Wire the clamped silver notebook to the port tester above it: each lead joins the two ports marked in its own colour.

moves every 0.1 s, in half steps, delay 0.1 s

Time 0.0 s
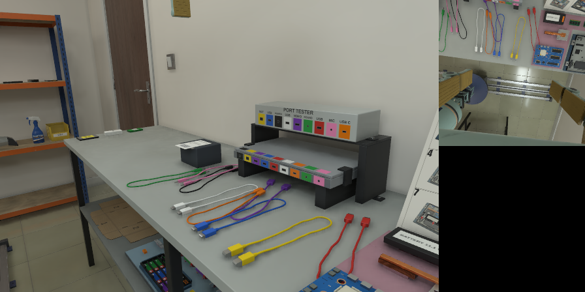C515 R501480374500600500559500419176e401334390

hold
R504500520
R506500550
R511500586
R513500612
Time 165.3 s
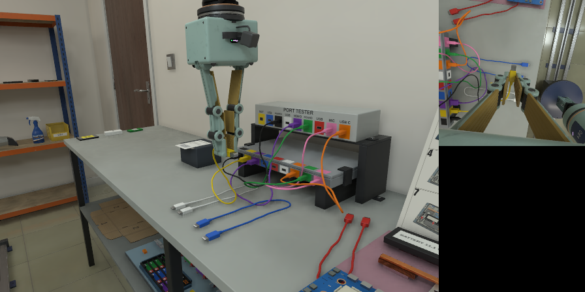C515 R505536412500600499426499432013e406388409

R528474623502424501500
R530490629504424502500
R530498629504426500500
R530504629504426500500
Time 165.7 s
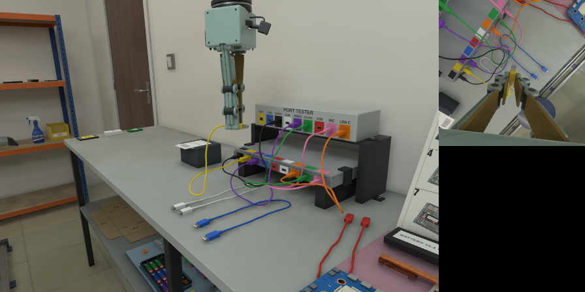C515 R511531439499600498475498403013e411392423

R528502628504428500500
R530504629504430497500
R528502628504434497500
R527504625505442498500
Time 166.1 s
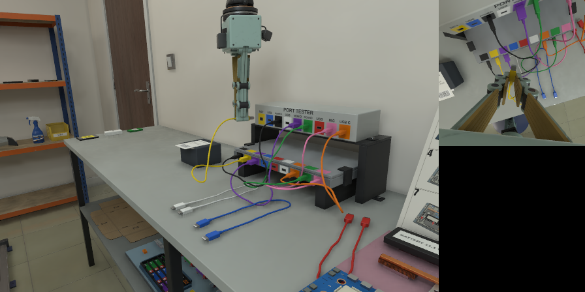C515 R518531471500600498534498406013e416399437

R526510614504450500500
R520526581503464499500
R514538547504480497500
R517534524
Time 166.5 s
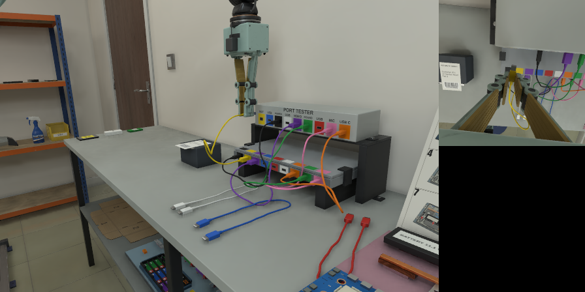C515 R522535488499600498558499419013e422407447

R517522515
R510512507
hold
R500500500
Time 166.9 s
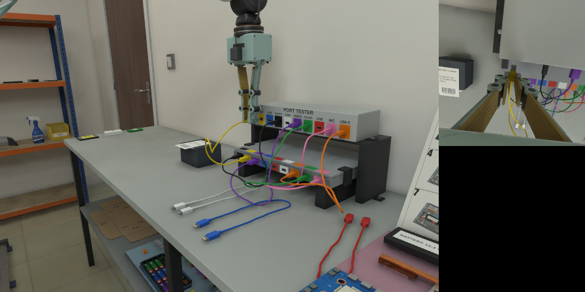C515 R525539491500600500559500419013e424409448

hold
hold
hold
hold
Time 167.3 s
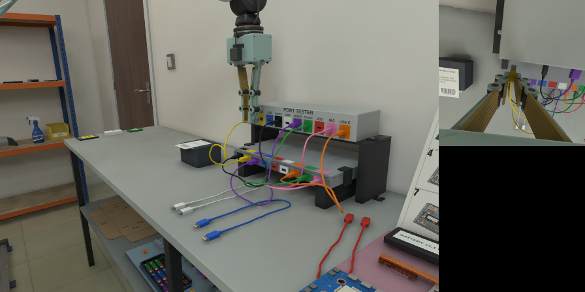C515 R525539491500600500559500419013e424409448

hold
hold
hold
hold
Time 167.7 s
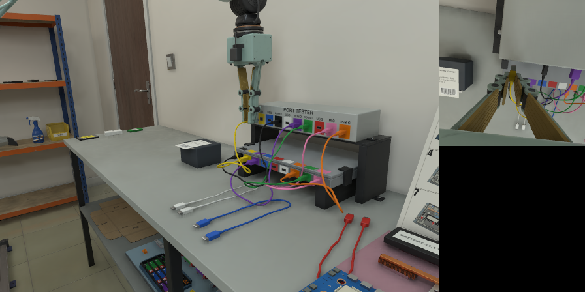C515 R525539491500600500559500419013e424409448

R507500504
R513500506
R513500509
R510498507
